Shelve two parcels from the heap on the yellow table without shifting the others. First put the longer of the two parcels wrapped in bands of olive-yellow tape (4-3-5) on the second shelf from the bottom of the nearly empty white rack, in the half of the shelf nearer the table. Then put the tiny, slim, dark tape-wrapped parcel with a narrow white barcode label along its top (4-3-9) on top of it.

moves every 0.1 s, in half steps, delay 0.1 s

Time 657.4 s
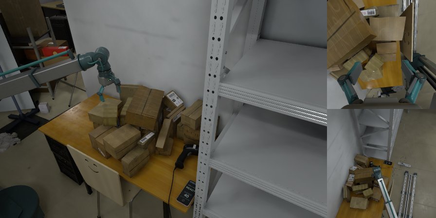C534 R424660511504600500434503425096e398610509

hold
R499500507502508499500
R499500516504520498500
R499500528508532498500
R499500537510544497500
R496502545512552498500
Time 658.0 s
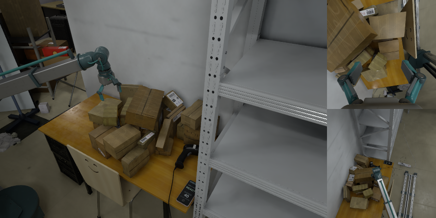C534 R424660514506600503423506437096e397610511

R496502554515560499500
R495504561518566500500
R496506567521572501500
R496508570522578502500
R497508572522582504500
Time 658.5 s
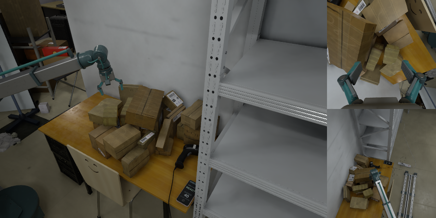C534 R423660526509599511404512476096e394611516

R494508571523586506500
R496510570527590509500
R496512570529594512500
R496514570530596514500
R496516570530598518500
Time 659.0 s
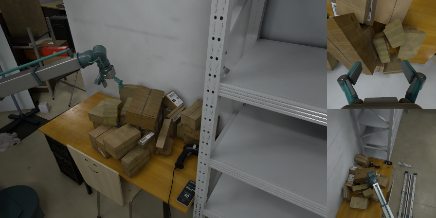C534 R422663541514597522409504542096e391614524

R495518568531598520500
R496518570532600522500
R496520570533600525500
R495522568536598526500
R496526565537598528500
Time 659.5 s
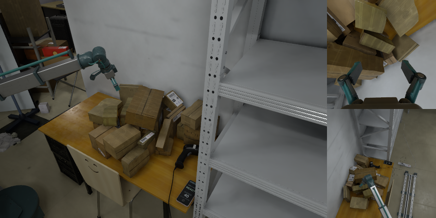C534 R421667556518593531462477590096e387619533

R496528565536596531500
R496528565537594533500
R497530564538590534500
R496532563538588534500
R496534563538584534500
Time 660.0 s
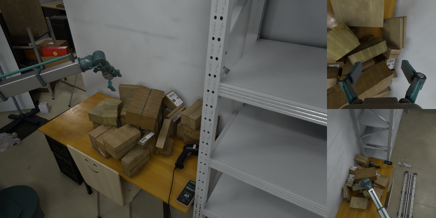C534 R420673570523588542534453581096e383627540

R495536559538580534500
R494540555536574535500
R496546549534570536500
R497548542532564535500
R498550535528560533500
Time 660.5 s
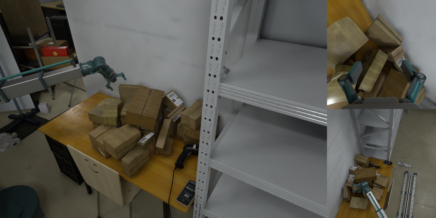C534 R419681582527582550581453535096e380637546

R498546526527554531500
R498540522524550528500
R498534517520542526500
R498528514516536523500
R501518511513526516500
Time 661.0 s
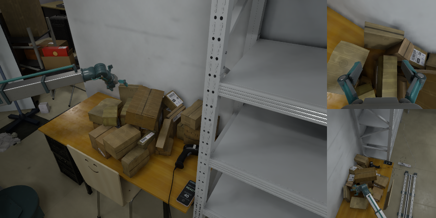C534 R419690587528579554595470494096e379647549

hold
R499504503
hold
hold
hold
R514518497497502499500
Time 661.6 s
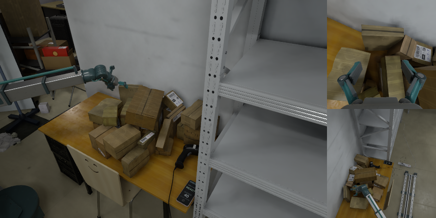C534 R419692588529578555596476484096e378650550

R529536494495502496500
R544554493496504493500
R546560494497506490500
R548562498498508488500
R547564503497508486500
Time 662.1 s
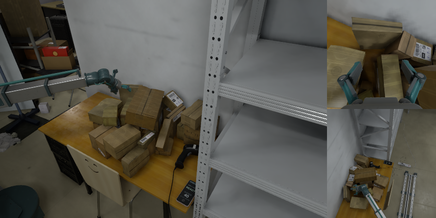C534 R425700587533578553594472482096e382656550

R547562507498510483500
R544562511498510483500
R539556509499508485500
R530552505499506489500
R521540498499502498500
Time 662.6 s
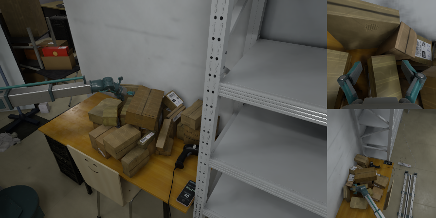C534 R434713589545575549590462477096e385670553

R512530494497498508500
R507522492497496515500
R504516491498494519500
R503512492499494521500
R501508493498494522500
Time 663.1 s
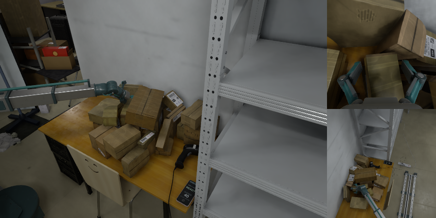C534 R437720588540578549591466478096e390675553

R499506494498494522500
R497504490499492521500
R495502487502492521500
R494498485505492522500
R492494484507494523500
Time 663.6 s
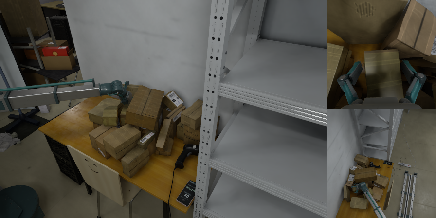C534 R437721586525583550597480483096e398673551

R488492481509494522500
R486490482511494521500
R488488481509494518500
R492492488506496512500
hold
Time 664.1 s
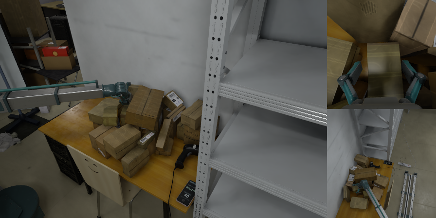C534 R435719582509582556599498487096e405672544

R499498498
R500500500501500502460
R500500500500500500460
R500502500500500500460
R500502500500500500460
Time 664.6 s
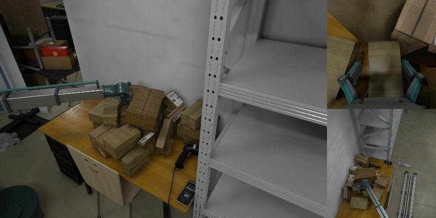C534 R434719582507582557599500488094e406672544

R500500500500500500460
R500500500500500500460
R500500500500500500490
R500502500500500500490
R500502500500500500490
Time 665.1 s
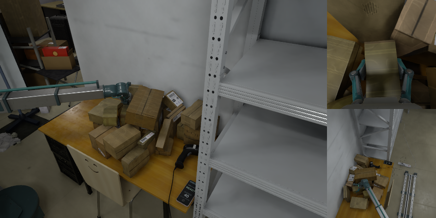C534 R434719582507582557599500488069e406672543

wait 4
R491498505500494500500
R483494511500488500500
R472484516500482500500
R470472520500480500500
R470456520500480500500
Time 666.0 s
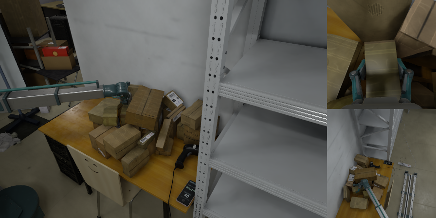C534 R431718583503582558600500495069e405670545

R473442518500482500500
R482428514500488500500
R488420506
R495414503
R497410499
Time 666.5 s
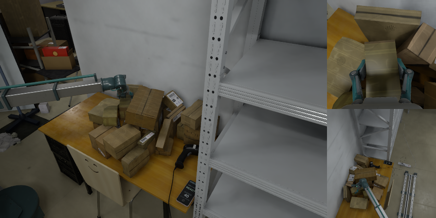C534 R427706586497581558600500505069e404660547

R496404493
R496400484498502501500
R496396471498506501500
R495396460500508500500
R494396445499512498500
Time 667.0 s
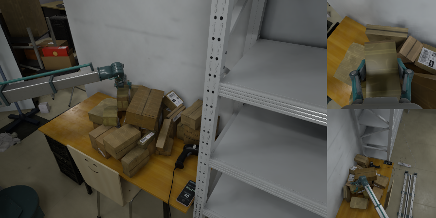C534 R426686584498582558600500503069e403642546

R494400431500514500500
R499408415500516500500
R502416404500518500500
R504426394500518500500
R501432389498520501500
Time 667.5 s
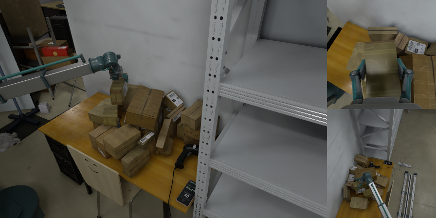C534 R426666569504581558600500493069e399624532

R490440386498520501500
R478446383498522501500
R460454383499522498500
R446460386499520498500
R436466389500520500500
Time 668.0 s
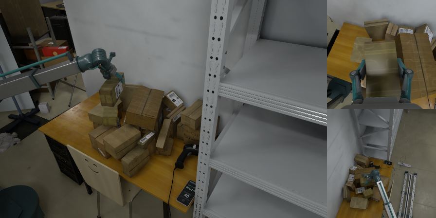C534 R423653545513582556597500477069e392613511

R433472388500518500500
R431476389500518500500
R430482387500518500500
R430488387502518499500
R430494387502518499500
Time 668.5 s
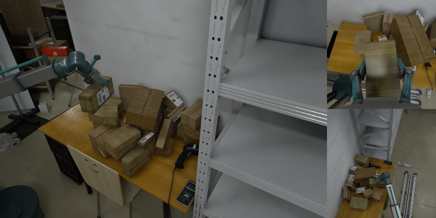C534 R408647518522581554593500463069e370609486

R431498389502516499500
R432504391502516499500
R435508396502514499500
R439510403502514499500
R450508420502512499500
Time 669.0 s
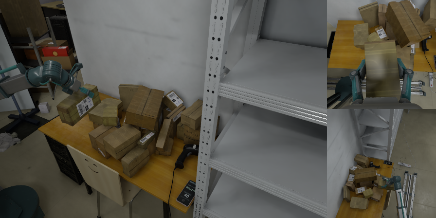C534 R395647497529579554588500453069e355611471

R462508439
R476504463500504500500
R489502483
hold
hold
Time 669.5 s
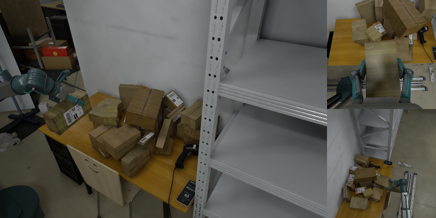C534 R388649485532578553585500448069e346613461

hold
B500497500
B500492500
B500486500
B500481500
B500476500
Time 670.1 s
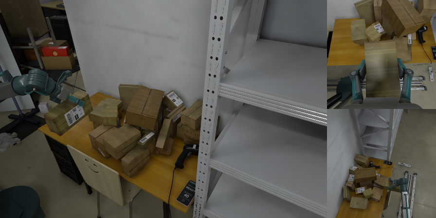C534 R390649483533578553585500448069e349613459

B500470500
B500465500
B500460500
B500456500
B500451500
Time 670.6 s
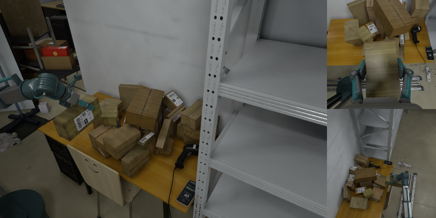C534 R405649474533578553585500448069e364613450

B500447500
B500444500
B500441500
B500437500
B500434499
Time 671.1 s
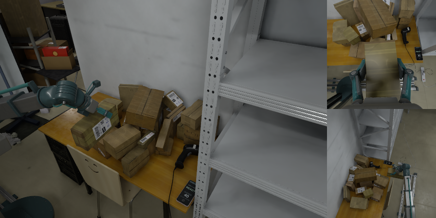C534 R433649457533578553585500448069e395613431

B500432499
B500430500
B500429500
B500428500
B500427500
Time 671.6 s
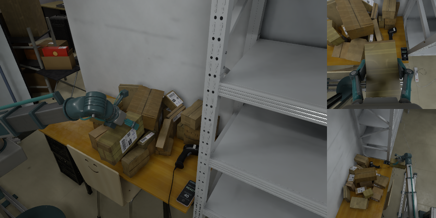C534 R462649438533578553585500448069e421613414

B501426500
B501427500
B500428500
B500429500
B500430500
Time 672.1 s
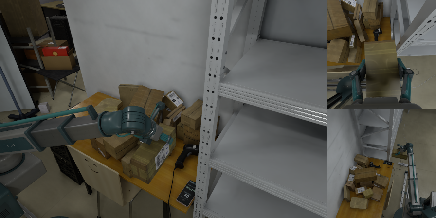C534 R497649417532578553585500448069e455613393

B500432500
B500435500
B500437500
B500440500
B500444499
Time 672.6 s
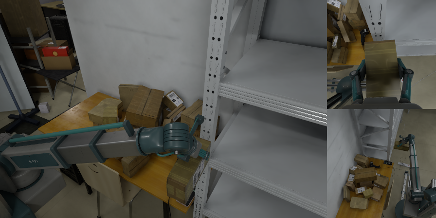C534 R528649397532578553585500448069e487613373

B500448499
B500452500
B500456500
B500460500
B501465500
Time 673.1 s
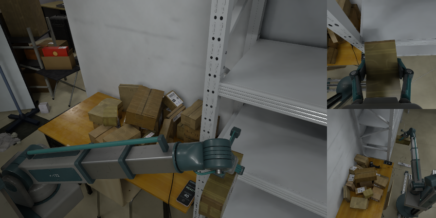C534 R552649382533578553585500447069e510613358

B500470500
B499476500
B501481500
B501487500
B499492500
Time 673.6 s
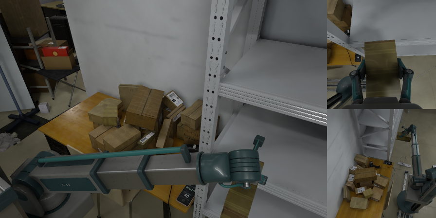C534 R565649374533578553585500447069e524613350

hold
hold
hold
hold
hold
